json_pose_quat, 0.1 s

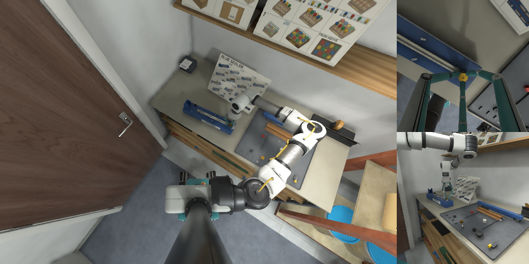R 493 -249 86, 0 -1 -100, -46 -89 1, 17, tips 0 -14 199, 13 7 199, -14 8 199. Base. Camera 46 -10 1102, 36 -1 -93, -3 -100 0
{"arm": {"position": [0.493, -0.249, 0.086], "rotation": [0.005, 0.971, -0.239, -0.001], "gripper": 0.017, "thumb": [0.000, -0.014, 0.199], "index": [0.013, 0.007, 0.199], "middle": [-0.014, 0.008, 0.199]}, "base": [0.000, 0.000, 0.000]}

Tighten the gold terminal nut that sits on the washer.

{"arm": {"position": [0.492, -0.250, 0.086], "rotation": [0.004, 0.856, -0.517, -0.003], "gripper": 0.003, "thumb": [0.000, 0.006, 0.191], "index": [-0.012, -0.003, 0.189], "middle": [0.010, -0.008, 0.188]}}
